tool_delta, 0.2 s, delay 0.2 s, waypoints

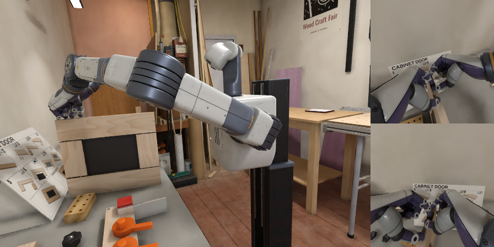R -453 63 693, 9 79 -61, -99 0 -16, 17, tips 17 24 124, 16 69 124, 6 44 68, -10 41 60, -22 40 55. L -424 63 689, -9 79 61, 99 -1 16, 22, tips 15 -21 124, 15 -73 125, 6 -43 74, -10 -40 66, -21 -39 60. Base. Camera 386, -1 18 98, 100 8 0

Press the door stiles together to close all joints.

R486504519500499501507t498495500i499505501m500500504r500500504l501500501 L486495519500500500504t500503500i500497501m500500499r500500500l500501500 B500500500
